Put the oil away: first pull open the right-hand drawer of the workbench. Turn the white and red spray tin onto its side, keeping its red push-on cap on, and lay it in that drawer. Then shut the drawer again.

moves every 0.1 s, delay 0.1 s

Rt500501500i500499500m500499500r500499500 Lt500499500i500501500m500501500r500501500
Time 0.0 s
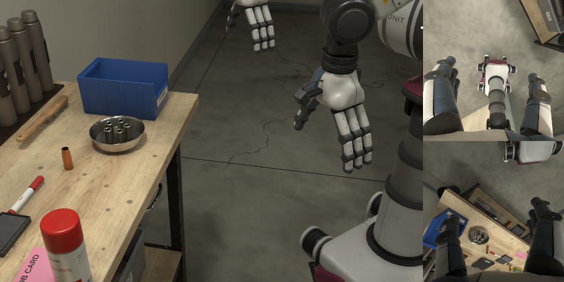C533 R522607538500600500555500416126t500425645i523574647m500574647r477574647e588507522 L553617430500600500445500584126t500576645i523426647m500426647r477426647e621518434

R498499495498501500500t500509500i500491500m500491500r500491500 L496501502501499501500t500491500i500509500m500509500r500509500
R494497488496502500500t500512500i500488500m500488500r500488500 L491503506503498503500t500488500i500512500m500512500r500512500
R488494478492503499500t500511499i500489499m500489499r500489499 L485505510506497506500t500489500i500511500m500511500r500511500
R484492469489504498500t500508499i500491499m500491499r500491499 L480506514508495508500t500492500i500511500m500511500r500511500
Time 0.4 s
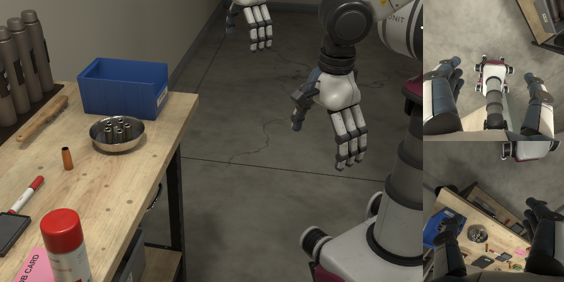C533 R520606534500600496553497415111t500434646i523563647m500563647r477563647e587507522 L550618432497600503444496583112t500566645i523436647m500436647r477436647e620519434

R480490461486505498500t500507500i500496500m500496500r500496500 L474508518510494509500t500493500i500511500m500511500r500511500
R478488455483506498500t500501501e483500513 L469509521512493511500t500494500i500511500m500511500r500511500
R476487452482506498500t500509502i500492501m500492501r500492501e481500515 L467511522513493512500t500494500i500511500m500511500r500511500
R476487451482506499500t500501499i500498500m500498500r500498500e480502513 L467511523513493512500t500493499i500511500m500511500r500511500
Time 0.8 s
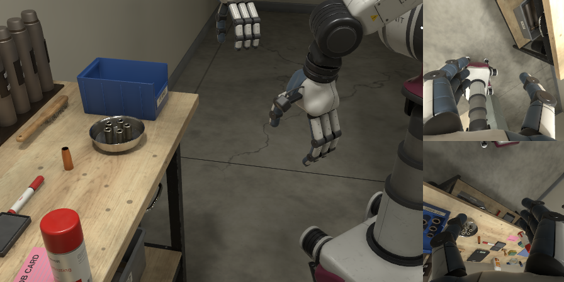C533 R511601517502597476546478414100t500440646i523557647m500557647r477557647e581508525 L538621440483597517439476575092t500558646i523449647m500449647r477449647e617523430

R476487450481507499500t500501500i500499500m500499500r500499500e479503510 L466511523514492513500t500492499i500511500m500511500r500511500
R476487450481507498500t500511500i500495500m500495500r500495500e478505509 L466511523514492513500t500491500i500504500m500504500r500504500
R475488451481507498500t500500499i500502500m500502500r500502500e477507508 L466511523513492513500t500490500i500505500m500505500r500505500
R475489451481507498500e477509507 L466511523513492513500t500490500
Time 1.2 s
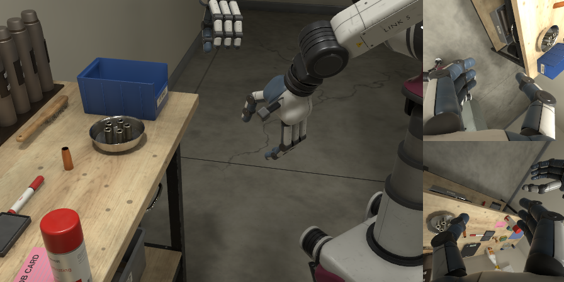C533 R501596496501588452537455419088t500446646i523552647m500552647r477552647e573509529 L524626450465588532437452562073t500550645i523459647m500459647r477459647e612531424

R476489451481507498500e477510506 L467511524514492513500t500495500i500500499m500500499r500500499
R476490451481508497500e476512505 L467511524514493513500t500494499i500505499m500505499r500505499
R476491452481509496500 L466512524513493513500t500497500i500501500m500501500r500501500
R476493454481509496500 L466512524513492513500t500496499
